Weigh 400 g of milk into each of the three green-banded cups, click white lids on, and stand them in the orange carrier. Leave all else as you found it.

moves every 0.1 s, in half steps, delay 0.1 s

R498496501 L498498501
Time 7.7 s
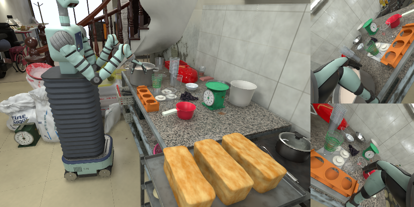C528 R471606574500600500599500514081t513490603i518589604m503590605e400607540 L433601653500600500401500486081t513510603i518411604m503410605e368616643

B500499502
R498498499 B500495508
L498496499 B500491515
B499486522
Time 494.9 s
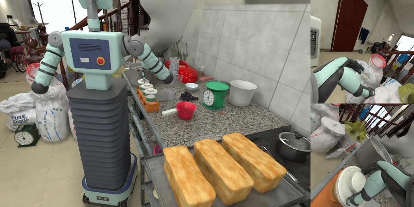C528 R478637622500600500477500597073t513496604i518581605m503583606e524601538 L284609608507541591600493496053t513494605i518428606m503428605e326608499

hold
hold
R499492498
R499472498
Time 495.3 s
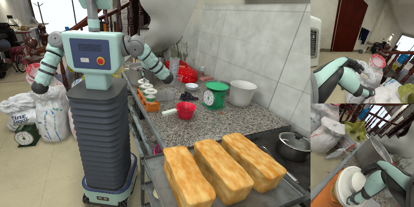C528 R478637622500600500477500597072t513497605i518582606m503582606e524601538 L284609608507541591600493496053t513494605i518428606m503428605e326608499

R503450497
R514430492
R526416483
R546418471
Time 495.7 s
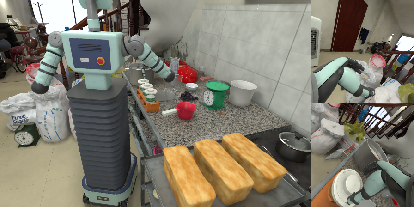C528 R479630621500600500477500597071t513497605i518581606m503581606e527597539 L284609608507541591600493496053t513494605i518428606m503428605e326608499

R561428459e551444458
R575436449e549438435
R585444444e547430421
R586448444e539430415
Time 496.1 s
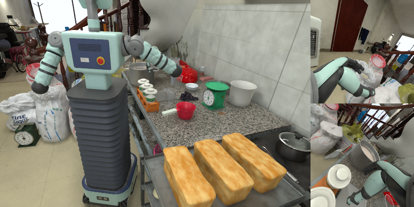C528 R492611612500600501477499597071t513497605i518581606m503581606e538584530 L284609608507541591600494496053t513494605i518428606m503428605e326608499

R579452448e528436418
R561462459e514452436
R542472472
R524484488
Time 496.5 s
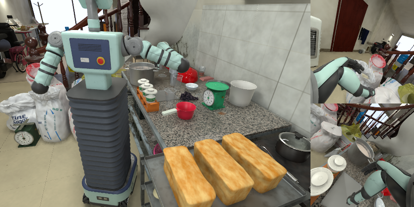C528 R509601601500600501477499597071t513497605i518581606m503581606e544571513 L284608607507541591600494496053t513494605i518428606m503428605e326608499

hold
hold
R500498500
hold
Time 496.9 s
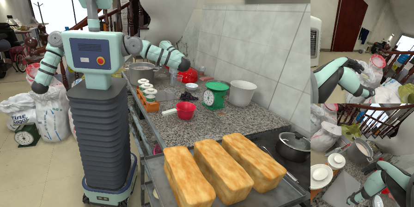C528 R512600600500600500477500597071t513497605i518581606m503581606e545569511 L284609608507541591600494496053t513494605i518428606m503428605e326608499

hold
hold
hold
hold
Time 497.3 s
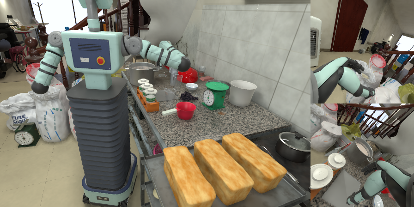C528 R512600599500600500477500597071t513497605i518581606m503581606e545569510 L284608608507541591600494496053t513494605i518428606m503428605e326608499

hold
hold
hold
hold
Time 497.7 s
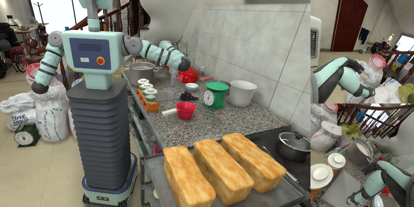C528 R512600600500600500477500597071t513497605i518581606m503581606e545569510 L284609608507541591600494496053t513494605i518428606m503428605e326608499

hold
hold
hold
hold
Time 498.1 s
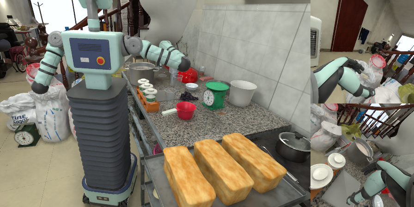C528 R512600600500600500477500597071t513497605i518581606m503581606e545569510 L284609608507541591600494496053t513494605i518428606m503428605e326608499

hold
hold
hold
hold
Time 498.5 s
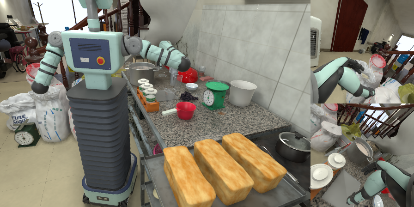C528 R512600600500600500477500597071t513497605i518581606m503581606e545569510 L284609608507541591600494496053t513494605i518428606m503428605e326608499

done
